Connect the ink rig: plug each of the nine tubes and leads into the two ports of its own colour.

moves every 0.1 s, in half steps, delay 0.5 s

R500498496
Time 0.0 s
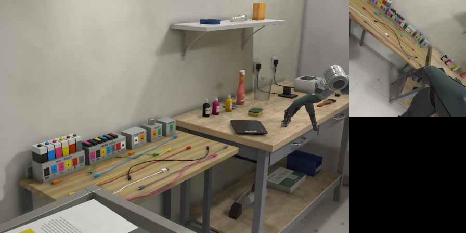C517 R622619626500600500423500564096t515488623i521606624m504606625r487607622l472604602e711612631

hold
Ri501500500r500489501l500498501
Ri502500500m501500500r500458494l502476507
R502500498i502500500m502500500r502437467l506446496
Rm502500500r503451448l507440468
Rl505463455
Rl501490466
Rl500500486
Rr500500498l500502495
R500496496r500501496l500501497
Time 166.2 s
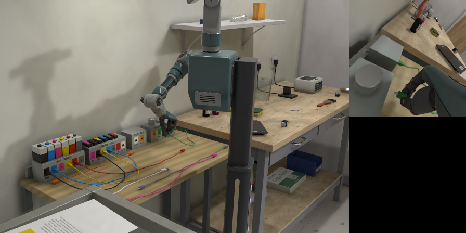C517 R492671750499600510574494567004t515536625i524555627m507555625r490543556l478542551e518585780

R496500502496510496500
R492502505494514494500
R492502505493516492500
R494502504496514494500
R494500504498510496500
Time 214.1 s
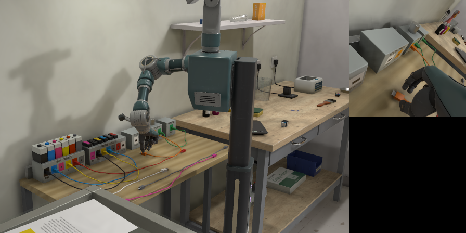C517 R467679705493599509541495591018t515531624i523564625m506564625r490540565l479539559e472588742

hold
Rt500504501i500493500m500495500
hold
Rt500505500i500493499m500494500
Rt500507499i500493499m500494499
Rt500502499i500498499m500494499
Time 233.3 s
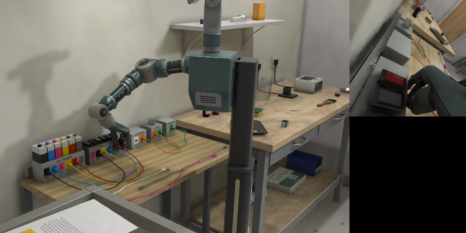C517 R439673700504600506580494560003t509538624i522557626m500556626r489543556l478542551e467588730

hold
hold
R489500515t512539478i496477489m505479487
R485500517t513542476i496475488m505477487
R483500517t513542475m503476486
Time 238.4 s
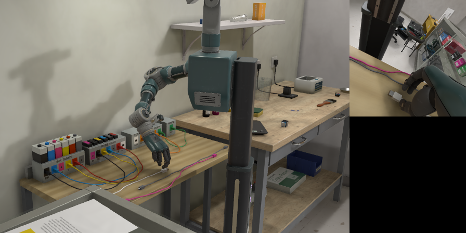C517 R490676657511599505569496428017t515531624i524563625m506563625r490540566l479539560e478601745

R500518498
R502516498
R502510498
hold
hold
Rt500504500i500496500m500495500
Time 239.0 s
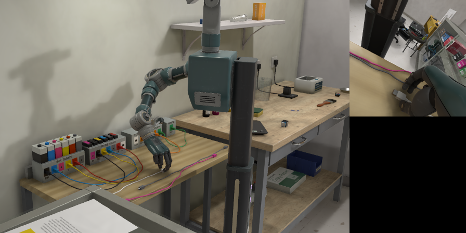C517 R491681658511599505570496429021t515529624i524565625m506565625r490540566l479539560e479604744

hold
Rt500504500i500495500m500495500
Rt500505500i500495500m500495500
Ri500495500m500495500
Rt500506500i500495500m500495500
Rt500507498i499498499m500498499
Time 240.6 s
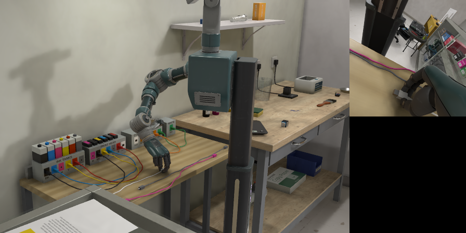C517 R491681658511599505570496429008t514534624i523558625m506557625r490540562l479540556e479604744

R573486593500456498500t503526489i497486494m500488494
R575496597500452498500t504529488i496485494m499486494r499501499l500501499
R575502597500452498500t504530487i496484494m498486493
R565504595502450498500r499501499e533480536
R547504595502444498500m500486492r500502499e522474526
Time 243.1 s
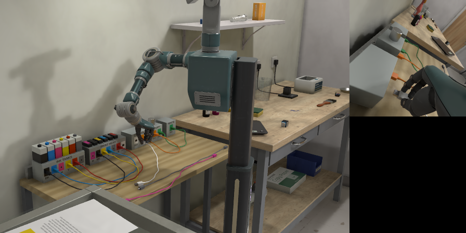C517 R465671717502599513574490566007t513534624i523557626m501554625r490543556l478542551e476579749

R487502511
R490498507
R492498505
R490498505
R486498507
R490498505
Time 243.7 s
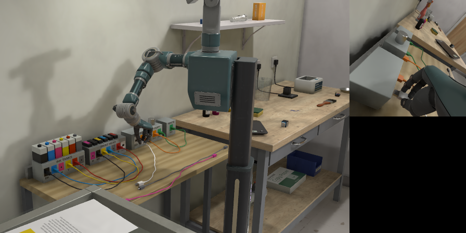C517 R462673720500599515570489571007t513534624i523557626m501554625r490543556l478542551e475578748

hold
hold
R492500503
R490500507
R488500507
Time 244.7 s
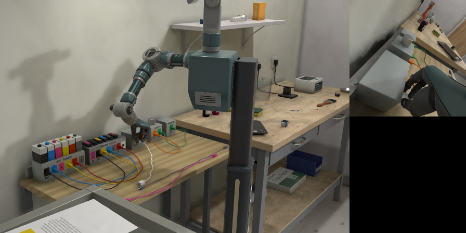C517 R459672723500599515570489571006t512534624i523557626m501554625r490543556l478542551e475578749

hold
R496498500
R502498496e498490498
R502498496
R502498496
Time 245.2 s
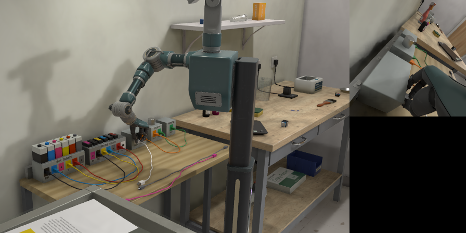C517 R458672723501599514570489571006t512534624i523557626m501554625r490543556l478542551e475578749

hold
hold
Rt505529488i498485494m504489494r500500501
Rt504515495i499494497m504497497r500499502l500500502
Rt502500499i500505499m503508500r500499505l501498504
Rt501494500i500508499m501512501r500498505l501497507
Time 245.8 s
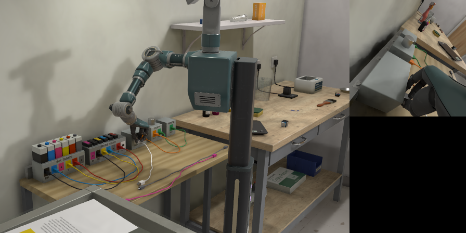C517 R458672723500599515570489571006t513534624i523557626m501553624r490543556l478542551e475577748

Rt501493500i500507499m501512501r500499504
Rt501494500i500505500m502510501l500499504
Rt500498500i500501500m501502500r500500502
Rr500500502
R502496496m500498500r500500502
R504494496r500500502
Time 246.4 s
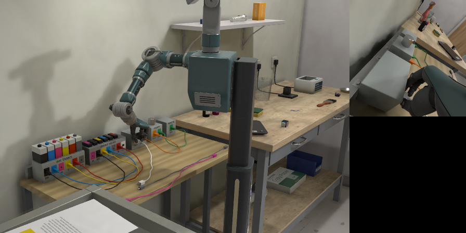C517 R458672723500599515570489571017t515531624i524564625m505563625r490541561l479539557e475577748

R509486489m500499500
R518476477500496500500r500499501
R521474458500484500500r500499501
R519482436500468500500
R516490417498456500500
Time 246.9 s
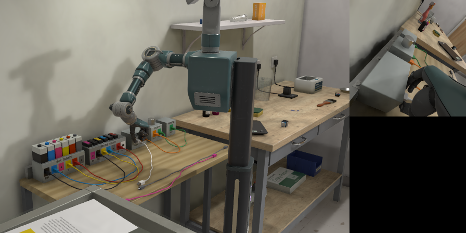C517 R458672723500599515570489571024t515527624i524566625m506567625r490541565l478539559e475577748

R515494407498450502500
R515496405498446502500
R515498405500444500500
R515498405500444500500
R515496405498444500500e480518425
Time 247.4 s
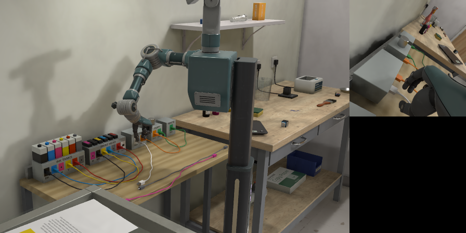C517 R462667713497599514557490581024t515527624i524566625m506566625r490540566l478539559e471574741

R515496407498444498500e490544445
R515498407498444498500e497564456
R515500407498444500500e501570458
R513496407498444500500e505564458
R513496407498444500500e509562457
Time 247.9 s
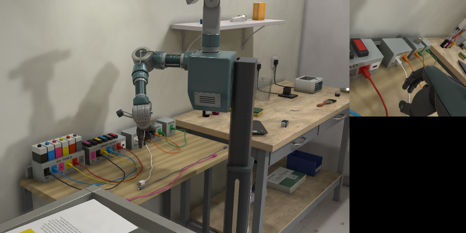C517 R465666685490599509505491600024t515527624i524566625m506566625r490540566l478539559e463576720

R513496407498444500500e509550455
R513498407498444500500e509538453
R513498409498446500500e509534457
R510498421498450500500e510528467
R508502441498458500500e507520483
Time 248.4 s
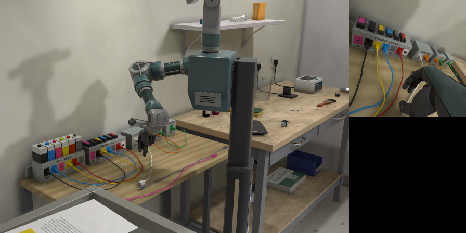C517 R468665662489599502459493591024t515527624i524566625m506566625r490540566l478539559e463594708

R505504465498468500500e506514498
R503506488500478500500e505512510
R502504498500488500500e503508512
R502502500
hold
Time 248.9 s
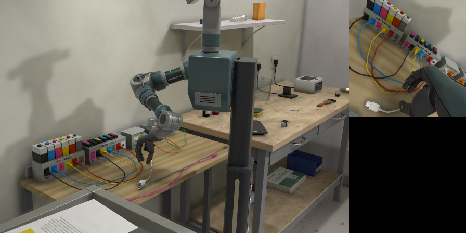C517 R471665638490599496421494561024t515527624i524566625m506566625r490540566l478539559e466602698

hold
hold
hold
R500500502
hold
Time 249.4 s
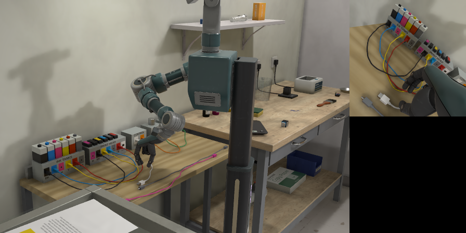C517 R472666635491599494413495549024t515527624i524566625m506566625r490540566l478539559e466604699

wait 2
R502510494500504500500i500501500m500501500e506516498
R501522488500508500500e514532493
R501536480500514500500e523550486
R500542478500516500500e531560482
R501538480500514502500e527550484
R501526486500510502500e517530487
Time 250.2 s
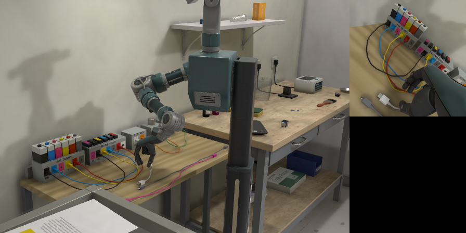C517 R471666636491599494413495550024t515527624i524566625m506566625r490540566l478539559e467605699

R502512494
R500504498500502500500
R500500500
hold
R502500500t500501500i500499500m500498500
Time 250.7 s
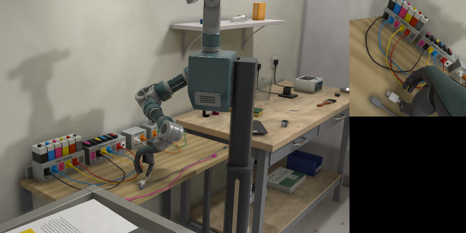C517 R471675631490599495420495560025t515527624i524567625m506567625r490540566l478539559e473617695

R500508496500502500500t500503500m500499500e506510502
R497516492t501511497i499496499m500496498r500500498l500501498e512518499
R498520494t500501500i499500500m500499500r499500500l501500500e514522501
R500520498t500506498i500497499m500496499r500500499l501500499e514522505
R502520500t499494501i501501501m500501501r500500501l500500501e515522507
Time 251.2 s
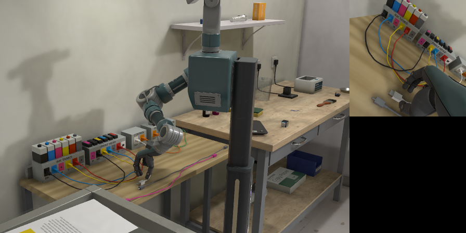C517 R471676630490599496421495561024t515528624i524567625m506567625r490540566l478539559e473618695

R502516500t500495501l500500501e512518505
R502510500t500494502i500501501
Rt500498501
Rt500497501
hold
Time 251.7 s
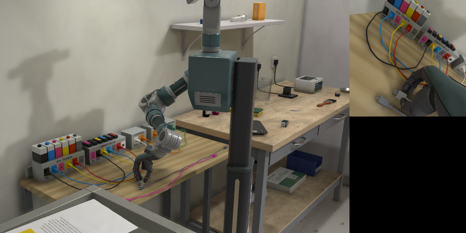C517 R470681629490599496421495562015t515534623i524564624m506563624r490540565l479539559e477623695

Rt500500501i500497500m500498500
Rt500503501i500495500m500496501
Ri500495500m500496500
Rt500505500i500494500m500495500
Rt500506500i500494500m500494500
Rt500501499i500500499m500495500
Rt501508497i499496498m500498498
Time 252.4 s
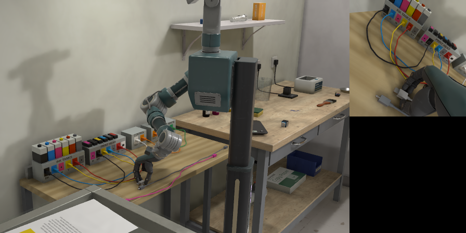C517 R470682629490599495421495562018t515531624i524563626m506564625r490540566l479539560e478624695

Rt502520493i498491497m499494496r500500497l500501498
Rt504531488i497486495m499489494l501500497
Rt504531487i497485494m499488494r500500497l501500497
R500502502r500500497l501501498
R500492502i497484494r500500497l501500498
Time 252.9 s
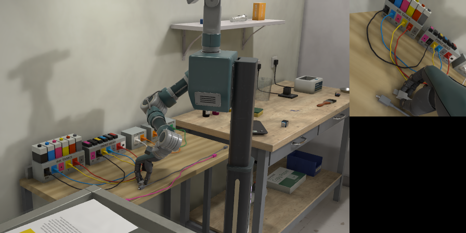C517 R470681629490599495421495562012t515531625i524559626m507558626r490540566l479539560e478624695

R498480502500502500500r500500497l500500498e488484499
R497464510500510500500m500488494r500500497l500500498e465448493
R494456525500522500500e451418490
R489456543500536502500t504529487i497483493r500501497l500501498e452410496
R484462557502546500500e463422509
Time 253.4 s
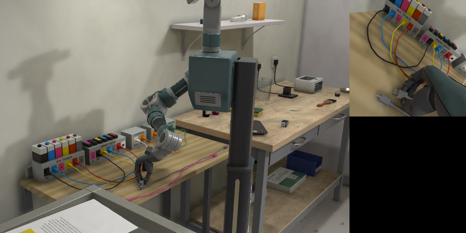C517 R470682629490599495421495562007t514535624i524558626m506557624r490540562l479540556e477624695

R481470566502552500500e473438520
R479480568502556500500t504530487r500501499l500501499e482456529
R477488570502556498500e489470539
R477490570502556498500t504527489i497485494m498489495r499501499l500501499e493478545
R477494568502556500500t503522492i498487495m499491496r499501499e497486546
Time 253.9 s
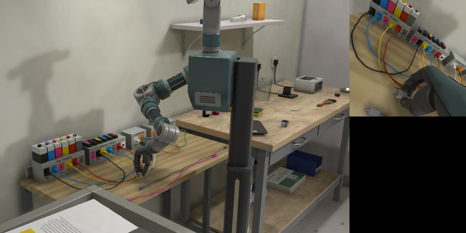C517 R467671638489599498438495579007t514536624i524559626m507557624r490541557l479541552e467606695

R479496568504556500500m499491496r500502499e500490550
R479496568502556498500e504496554
R481496570502554498500r500501500e506496558
R487498571502554500500e506488556
R493498569502554500500e504476552
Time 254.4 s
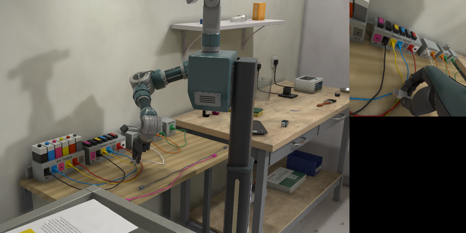C517 R462668655490599504480494598007t514536624i524559626m506557625r490542556l478542551e464598705

R499500568502554500500e504464552
R503502570502554498500e506458554
R503504572502554498500t503524490i496486495m499490495e510464555
R497506572502550498500t504525490m499489495e518484559
R483512563500532500500e517498545
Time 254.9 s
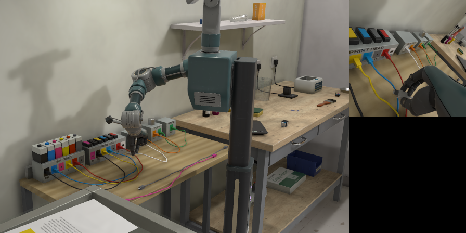C517 R457667676494599510536492593007t514535624i525558626m506557625r490543556l478542551e466595720

R472518548500516500500
R474516530
R481510515
R492504507
hold
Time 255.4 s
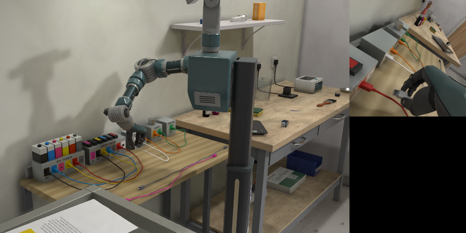C517 R456668694500599513571491570007t514536624i524559626m505557625r490543556l478542551e469588734

hold
hold
hold
hold
R500498496
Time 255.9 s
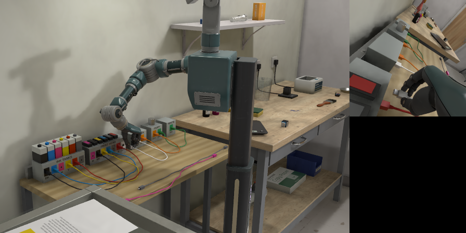C517 R451672701501599513574490567007t514535624i524559626m505557625r490543556l478542551e470589736

R500498494
hold
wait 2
R492504505502502504500
R483508511504504506500
R483506513
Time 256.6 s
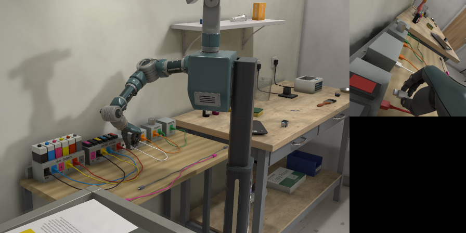C517 R451671700501599513574491567007t514535624i524559626m505557625r490543556l478542551e469589735

R487500511
R490498507
R492498505
R490500507
R489500509
R490500505
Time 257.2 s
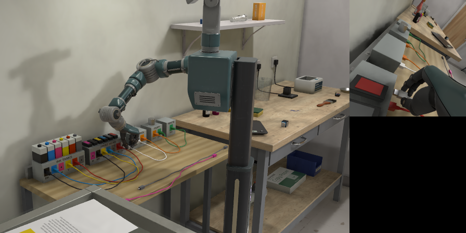C517 R448673703499599515575491565007t514535624i524559626m505557625r490543556l478542551e469589735

Rt504528488i497484493m500488494
Rt505530487i497482493m500487494
hold
Rm500487493
R492498503t505530486m499486493
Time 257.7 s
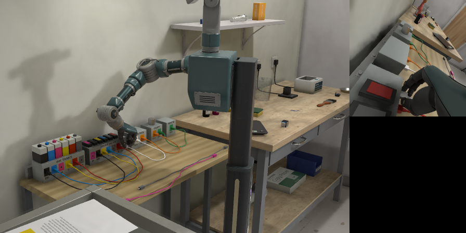C517 R445673705499599514575491565007t513536624i524559626m505557625r490543556l478542551e469589735

R488498505
R484498507500500502500
R484500507
R483500509
R483500509
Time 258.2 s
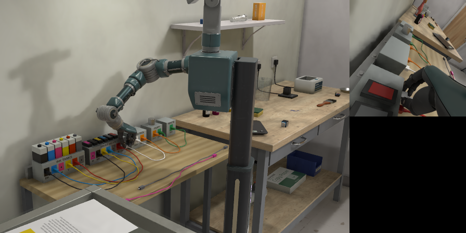C517 R445673705500599514575491565007t514536624i525559626m507557625r490543556l478542551e469589735

R484500507
hold
hold
R494500500
R502498496
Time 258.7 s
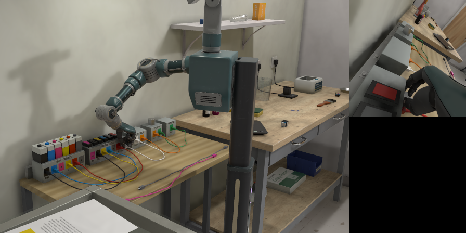C517 R444673706500599514575491565007t513537624i525559626m505557625r490543556l478542551e469589735

R502498496
hold
hold
Rt505527488i496483493m500488494r500500501
Rt503514495i497492497m501495497r500499502l500499501
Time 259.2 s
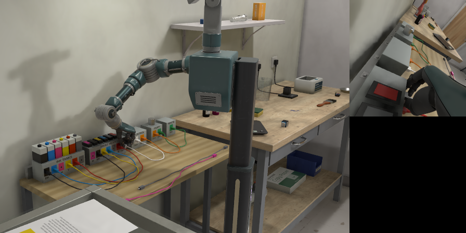C517 R444672706500599514575491565007t513537624i525559626m505557625r490543556l478542551e469589735

Rt502498499i499502498m501504499r500499505l500499504
Rt501493500i500505499m501507500r500498505l501498505
Rt501492500i499505499m501507501r500499504
R502498498t501492501m501506501l500500502
Rt501492501i499501500r500500502l500500502
Rt501492501m500499500r500500502
